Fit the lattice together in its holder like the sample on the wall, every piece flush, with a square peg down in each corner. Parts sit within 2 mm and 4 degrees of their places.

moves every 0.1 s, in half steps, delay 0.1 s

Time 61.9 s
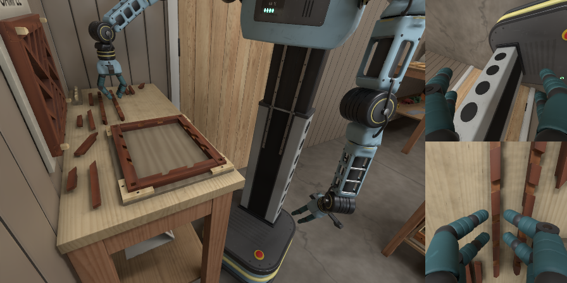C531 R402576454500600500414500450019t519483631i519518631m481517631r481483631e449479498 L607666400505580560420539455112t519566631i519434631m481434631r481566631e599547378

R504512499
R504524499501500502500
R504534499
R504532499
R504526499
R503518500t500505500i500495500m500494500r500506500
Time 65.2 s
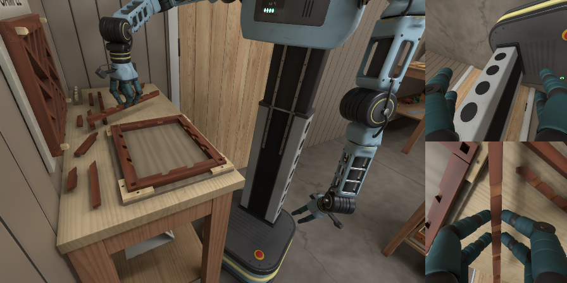C531 R431571420500600502419499559009t519488630i519513630m481513631r481488631e446496489 L607666400505580560420539455112t519566631i519434631m481434631r481566631e599547378

R604496382500616500500
R604496382500616500500
R604496382501614502500
R603502385500614503500
R600508390498610501500
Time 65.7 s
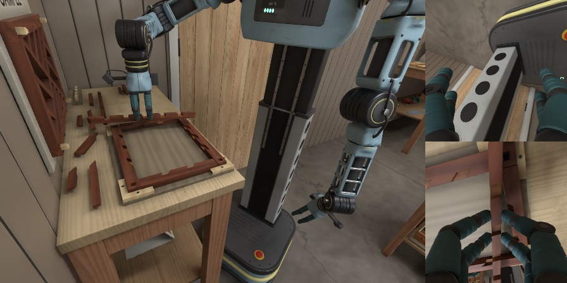C531 R450571397501600502481498598008t519488630i519513630m481513631r481488631e448513473 L607666400505580560420539455112t519566631i519434631m481434631r481566631e599547378

R583516411498590501500
R561524438498568501500
R534520466498540501500
R516510485
hold
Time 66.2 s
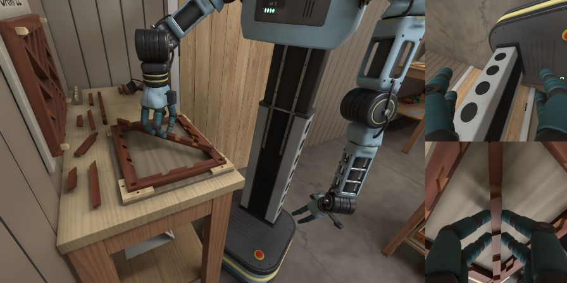C531 R465575380501600502540498592008t519488630i519513630m481513631r481488631e455524455 L607666399505580560420539455112t519566631i519434631m481434631r481566631e599547378

hold
hold
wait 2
R500500503
hold
hold
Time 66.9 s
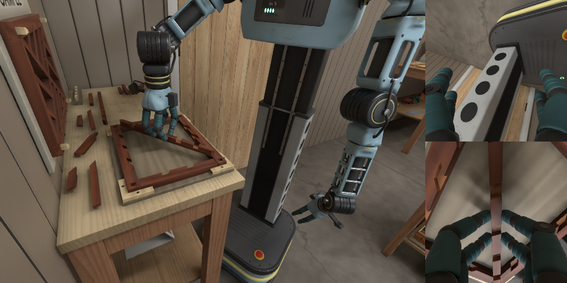C531 R466575379501600501542499591008t519488630i519513630m481513631r481488631e456525455 L607666400505580560420539455112t519566631i519434631m481434631r481566631e599547378

Rt500508497m500482492
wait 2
R500500503
R498504504500500497500
R498506504
R500508503
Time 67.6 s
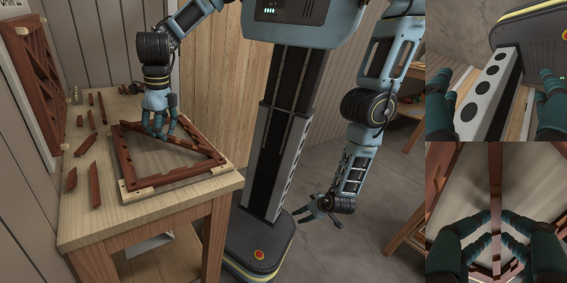C531 R465576380501600501542499591009t519488630i519513630m481512631r481488631e456525455 L607666400505580560420539455112t519566631i519434631m481434631r481566631e599547378

R500510503
R501512502
R501514502
R503514500
R501514502
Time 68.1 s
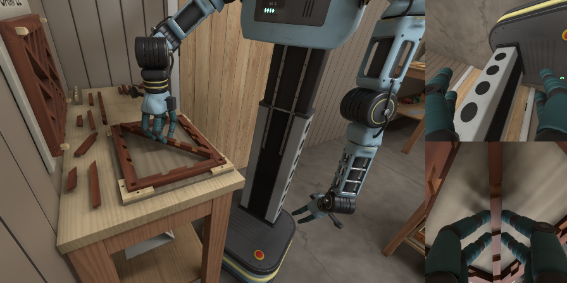C531 R465578380502600501542498591009t519488630i519513630m481512631r481488631e456525455 L607666400505580560420539455112t519566631i519434631m481434631r481566631e599547378

R501514502
R501514502
R501512502
R501510502
R501506502
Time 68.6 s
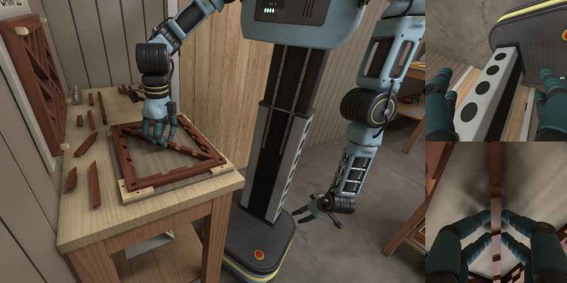C531 R465581380502600501542498591009t519488630i519513630m481512631r481488631e457526455 L607666400505580560420539455112t519566631i519434631m481434631r481566631e599547378

R501504502
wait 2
Rt500504499i500493497m500491496r500508497
Rt500501500i500501500m500501500r500501500
Rt500498500i500502500m500502500r500498500
Rt500496500i500503500m500504500r500496500
hold
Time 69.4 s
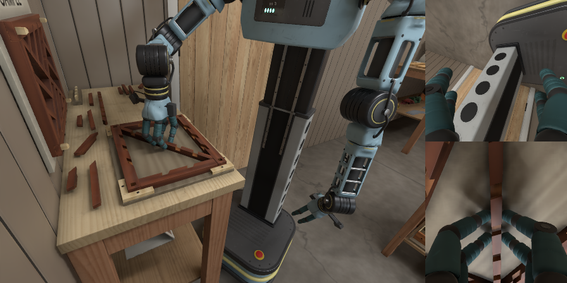C531 R465582380502600501542498591012t519486631i519515631m481515631r481486631e457526455 L607666400505580560420539455112t519566631i519434631m481434631r481566631e599547378

Ri500502500m500502500
Rm500502500r500498500
Rt500499500
R501490502i500501500
R501474502r500499500
R493462508500502500500
R479458519500506500500
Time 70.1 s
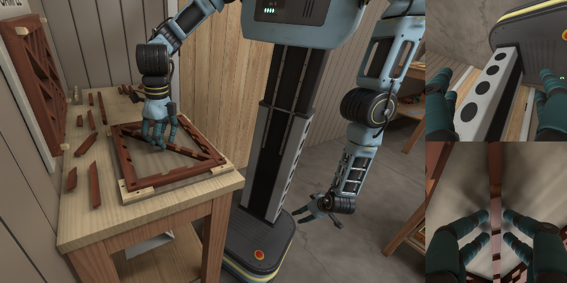C531 R465581380502600501542498591018t519483631i519517631m481518631r481483631e457526456 L607666400505580560420539455112t519566631i519434631m481434631r481566631e599547378

R453462541501514502500
R424470566501522502500
R399478588501528502500
R383486600500530500500
R376492605500532500500
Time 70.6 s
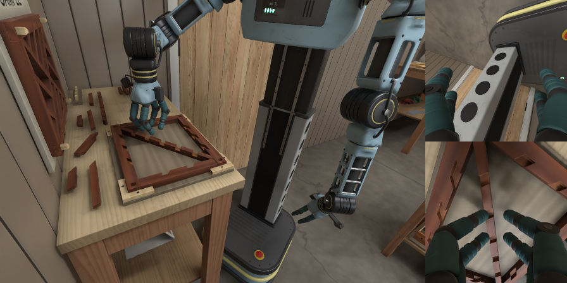C531 R454574389501600501552499586019t519483631i519517631m481518631r481482631e452520465 L607666400505580560420539455112t519566631i519434631m481434631r481566631e599547378

R375494606501532502500
R375496606501534502500
R375496606501534502500
R375496606500534503500
R375494606500534503500
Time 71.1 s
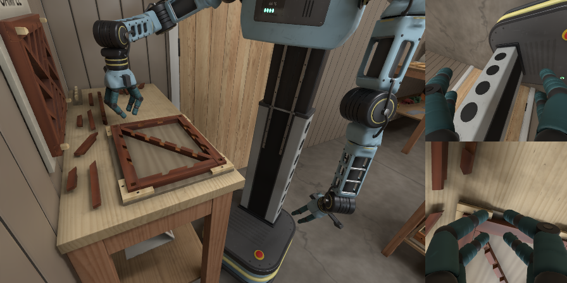C531 R426573413502600500572499570019t519483631i519517631m481518631r481482631e448505486 L607666400505580560420539455112t519566631i519434631m481434631r481566631e599547378

R376498605500532503500
R380502603500532503500
R395512590501530502500
R418520571502524503500
R450522546502516503500
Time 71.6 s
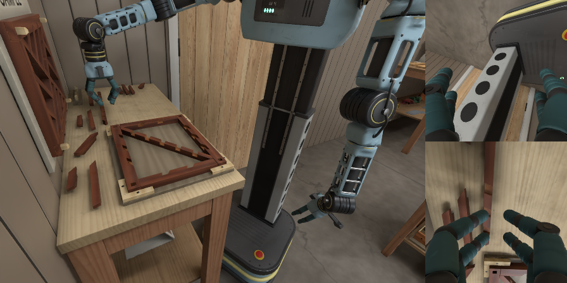C531 R403573432501600499585499553019t519483631i519517631m481518631r481482631e448499490 L607666400505580560420539455112t519566631i519434631m481434631r481566631e599547378

R477516523
R493506508
hold
hold
hold
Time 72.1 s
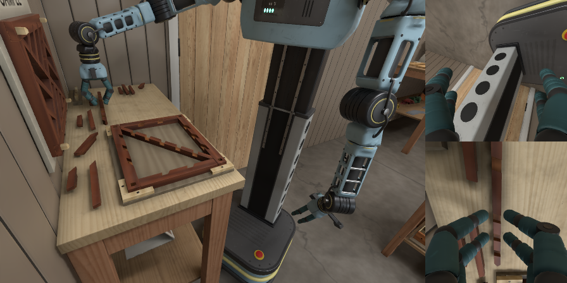C531 R396576437500600500588500547019t519483631i519517631m481518631r481482631e448500489 L607666400505580560420539455112t519566631i519434631m481434631r481566631e599547378

hold
hold
R504498499
hold
R504498499
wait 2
R504512499
R506524498497500500500
R507534500
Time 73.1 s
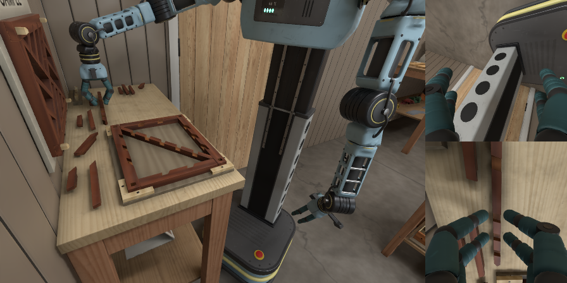C531 R396577437500600500588500547019t519483631i519517631m481518631r481482631e448500489 L607666400505580560420539455112t519566631i519434631m481434631r481566631e599547378

R504532499
R503526500
R503518500t500504501i500496501m500494500r500505500
R503510500
R503504500t500504500i500496500r500505500
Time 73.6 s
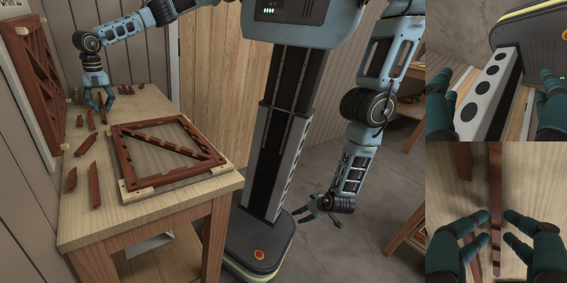C531 R397583437500600499588500547018t519483631i519517631m481517631r481483631e448503488 L607666400505580560420539455112t519566631i519434631m481434631r481566631e599547378

Rt500506500i500494500m500494500r500505500
R503500500t500501500i500494500m500499500r500501500
Rt500503499i500495498m500495498r500505498
Rt500507496i500490495m500488494r500511495
R501494502t500511495i500484492m500483492r500517493
R501484502t500511495m500483492r500517492
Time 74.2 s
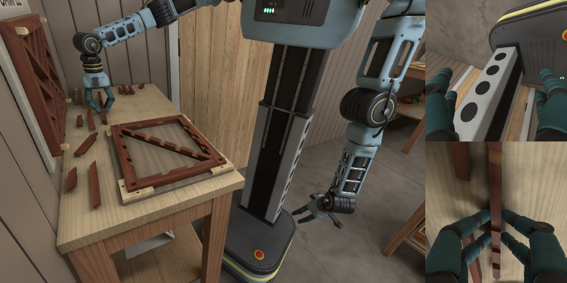C531 R397584437500600499588500547009t519487631i519513631m481513631r481487631e449504488 L607666400505580560420539455112t519566631i519434631m481434631r481566631e599547378

R503470500
R503462500r500516493
R503462500i500484493
R503466500
R503478500
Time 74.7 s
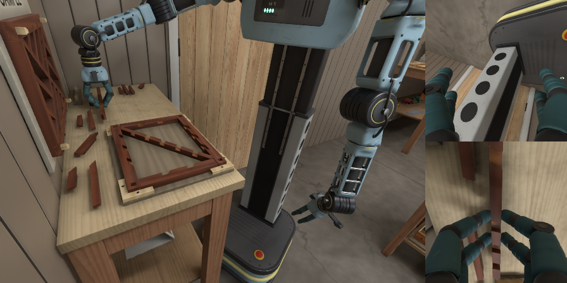C531 R397578437500600499588500547009t519488631i519512631m481512631r481488631e448501489 L607666400505580560420539455112t519566631i519434631m481434631r481566631e599547378

hold
hold
hold
hold
R516486488500502500500
R531474471500508500500
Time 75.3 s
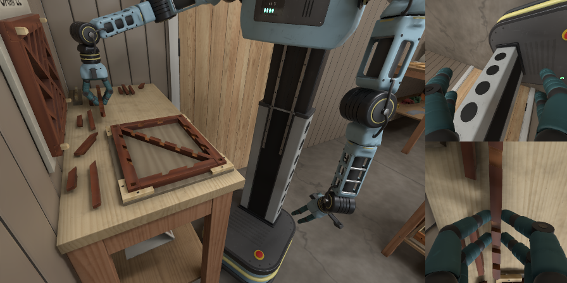C531 R397576437500600499588500547008t519488631i519512631m481512631r481488631e448499490 L607666400505580560420539455112t519566631i519434631m481434631r481566631e599547378

R559470445500514500500
R582474419500520500500
R600482403502524499500e503538478
R608488394502526499500 Le497500500
R610492393500528500500
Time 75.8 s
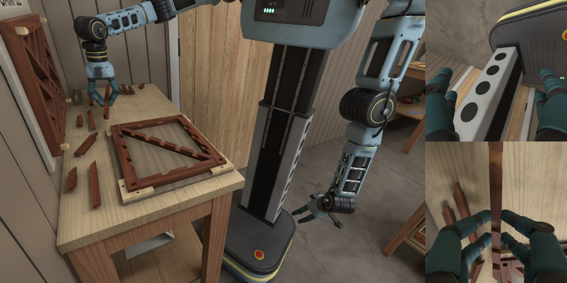C531 R410572423500600500593500536008t519488631i519512631m481512631r481488631e448500489 L607666400505580560420539455112t519566631i519434631m481434631r481566631e599547378

R611494392499528498500
R611496392499528498500
R613496391499528498500
R611496392499528498500
R611496392499526498500
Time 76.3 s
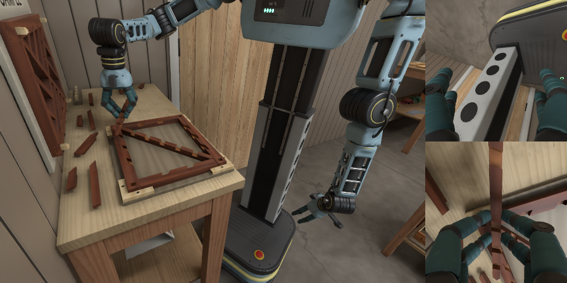C531 R435571398501600500599500515008t519488631i519512631m481512631r481488631e450515473 L607666400505580560420539455112t519566631i519434631m481434631r481566631e599547378

R611496395499526498500
R611496395500526500500
R609502396500528500500
R604508402500526500500
R586518421497522500500
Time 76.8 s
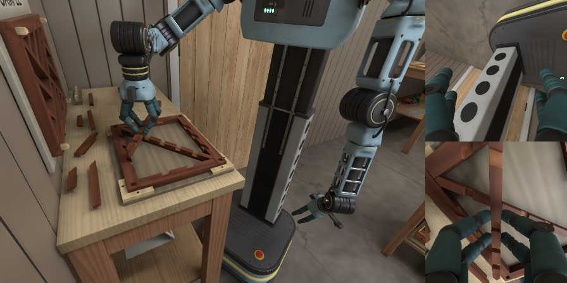C531 R455571379501600500600499497008t519488631i519512631m481512631r481488631e454523457 L607666400505580560420539455112t519566631i519434631m481434631r481566631e599547378

R563522444497516500500
R537520469
hold
hold
hold
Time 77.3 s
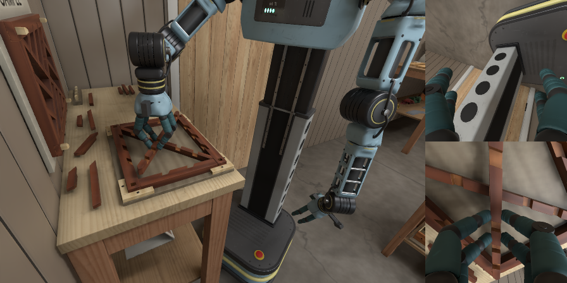C531 R465575369501600499599499488008t519488631i519512631m481512631r481488631e461527445 L607666400505580560420539455112t519566631i519434631m481434631r481566631e599547378

hold
hold
hold
R500498503
R498500504
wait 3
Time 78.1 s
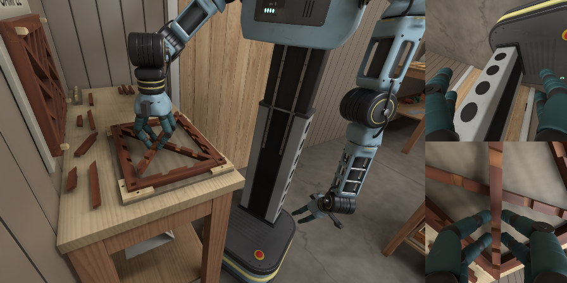C531 R465575369501600499599499488008t519488631i519512631m481512631r481488631e460527446 L607666400505580560420539455112t519566631i519434631m481434631r481566631e599547378

R501504502
R501508502503500500500
R501512502
R501512502
R501514502
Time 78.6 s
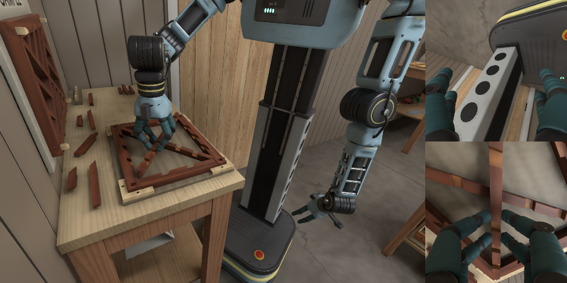C531 R465577369501600500599499488008t519488631i519512631m481512631r481488631e461528445 L607666400505580560420539455112t519566631i519434631m481434631r481566631e599547378

R500514503
R500514503
R501514502
R501512502
R501512502
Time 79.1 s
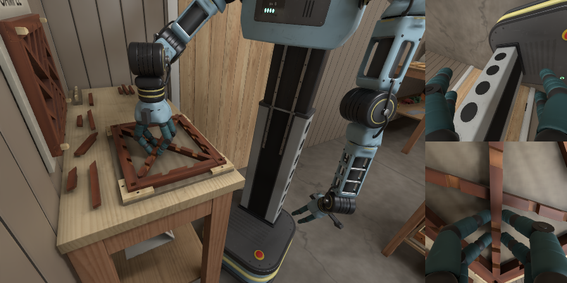C531 R465580369501600500599499488008t519488630i519512631m481512631r481488631e461528445 L607666400505580560420539455112t519566631i519434631m481434631r481566631e599547378

R501510502t500509497i500483492
R501510502
hold
hold
hold
